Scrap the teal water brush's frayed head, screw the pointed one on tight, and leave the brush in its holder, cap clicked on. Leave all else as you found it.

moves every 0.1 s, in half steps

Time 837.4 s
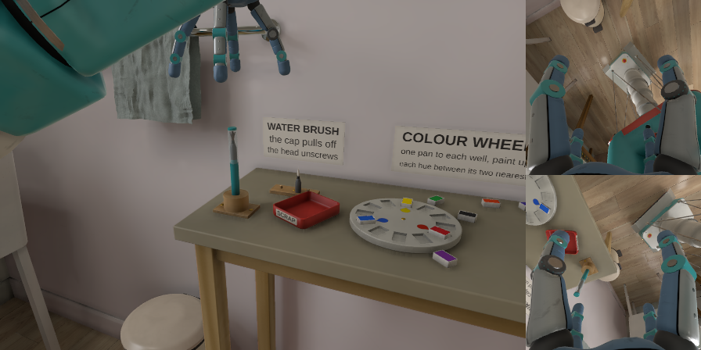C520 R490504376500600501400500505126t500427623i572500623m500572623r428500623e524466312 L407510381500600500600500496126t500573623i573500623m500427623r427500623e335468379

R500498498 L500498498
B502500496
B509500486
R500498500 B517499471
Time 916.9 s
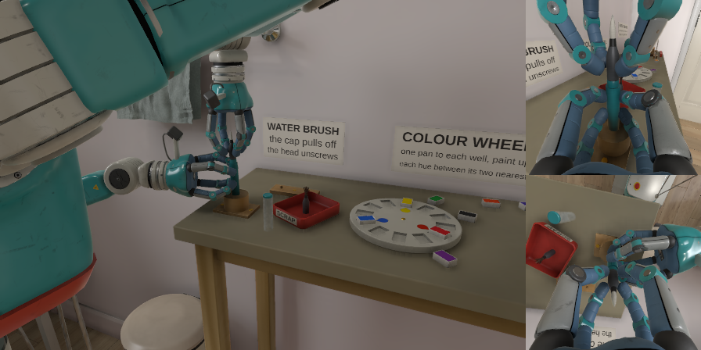C520 R485545421500600500441500580020t500484623i516500623m500517623r483500623e519476359 L485560420600500495496429430020t500516622i517500622m500483622r483500622e361577420

R500498498500392500500 Lt502481489i474506484m509519490r519507490
R498498500500390500500 Lt502481489i474506484m509519490r519507489
R498498498500390500500e504512500 Lt502481489i474506484m509519490r519507489
R500498498500392500500 Lt502481489i474506484m509519490r519507489
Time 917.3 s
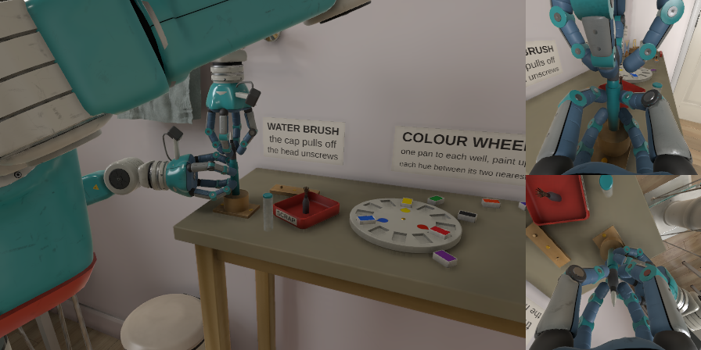C520 R485545421500600499401500511020t500484623i517500623m500517623r483500623e520479359 L485560420600500495496429430020t500516622i517500622m500483622r483500622e361577420

R500498498500392500500 Lt502481489i474506484m509519490r519507490
R500498500500390500500e504510500 Lt502481489i474506484m509519490r519507490
R498496500500390500500 Lt502481489i474506484m509519490r519507490
R498496498500390500500 Lt502481489i474506484m509519490r519507489
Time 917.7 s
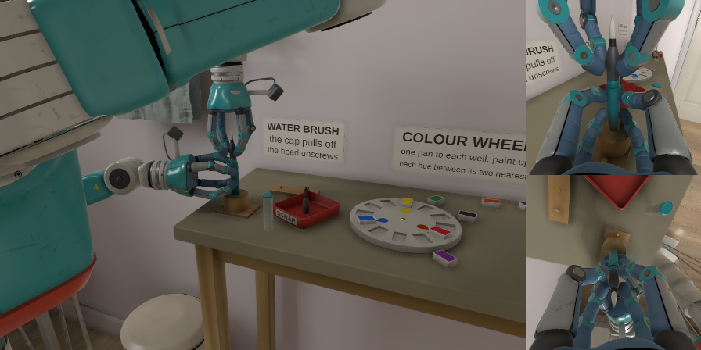C520 R485545421501600500424501435020t500484623i517500623m500517623r483500623e521482359 L485560420600500495496429430020t500516622i517500622m500483622r483500622e361576420

R498498498500390502500 Lt502481489i474506484m509519490r519507489
R500498498500390502500e504514500 Lt502481489i474506484m509519490r519507489
R500498500500390500500 Lt502481489i474506484m509519490r519507490
R498496500502392500500e504506496 Lt502481489i474506484m509519490r519507490
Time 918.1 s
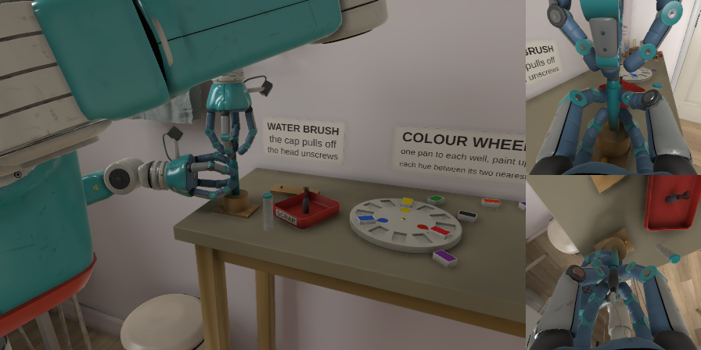C520 R485545421501600500496500400020t500484623i517500623m500517623r483500623e522485359 L485560420600500495496429430020t500516622i517500622m500483622r483500622e361576420

R498498498500424500500 Lt502481489i474506484m509519490r519507490
R500498498500466500500 Lt502481489i474506484m509519490r519507490
Lt502481489i474506484m509519490r519507489
Lt502481489i474506484m509519490r519507489
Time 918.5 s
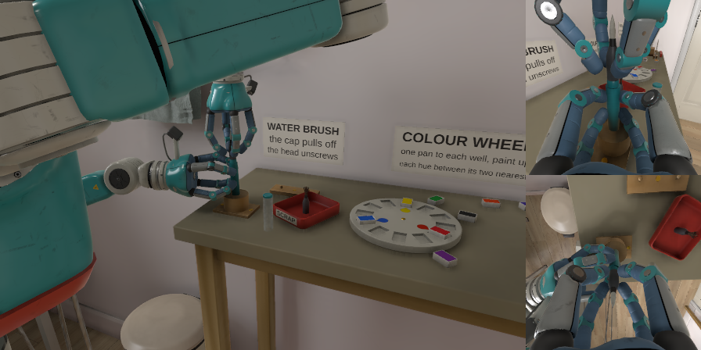C520 R485545421501600500530500405020t500484623i517500623m500517623r483500623e523486359 L485560420600500495496429430020t500516622i517500622m500483622r483500622e361576420

Rt500502500i499500500m500499500r501500500 Lt502481489i474506484m509519490r519507489
R500496498500504500500t500505500i496500500m500496500r504500500 Lt502481489i474506484m509519490r519507490
R500496498500506500500t500505500 Lt502481489i474506484m509519490r519507490
R498496498500512500500t500505500i495500500m500495500r504500500 Lt502481489i474506484m509519490r519507490
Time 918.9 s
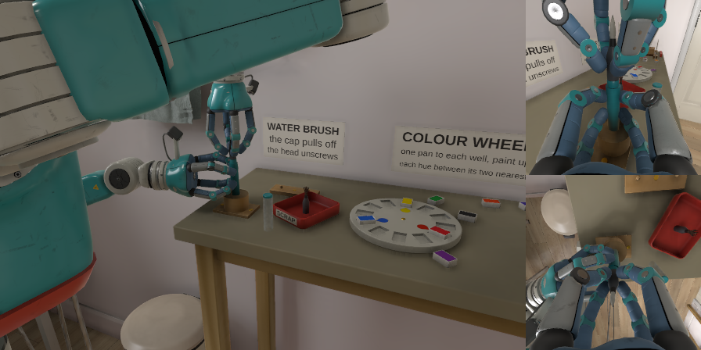C520 R485545421501600500527500404013t500488623i514500623m500514623r486500623e523486359 L485560420600500495496429430020t500516622i517500622m500483622r483500622e361576420

R498498500500520500500t500505500i495500500m500495500r505500500 Lt502481489i474506484m509519490r519507490
R498498500500548500500t500500499i495500500m500495500 Lt502481489i474506484m509519490r519507490
R500498498500582500500t500502499i498500499m500498499r502500499 Lt502481489i474506484m509519490r519507490
R500500498500602500500t500509495i489500493m500488493r511500494e496486500 Lt502481489i474506484m509519490r519507489
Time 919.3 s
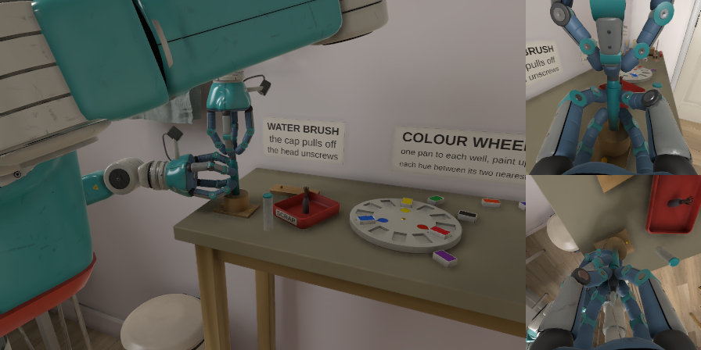C520 R485545421500600500491500400011t500488624i512500624m500512624r488500624e523485359 L485560420600500495496429430020t500516622i517500622m500483622r483500622e361576420

R500500498500608500500t500516491i480500487m500480487r520500487 Lt502481489i474507483m509519490r519507489
R498498498500608500500t500519488i475500483m500475483r524500483 Lt502481489i474507483m509519490r519507489
R498496498500608500500e494484502 Lt502481489i474507484m509519490r519507490
R498496498500610500500 Lt502481489i474507484m509519490r519507490
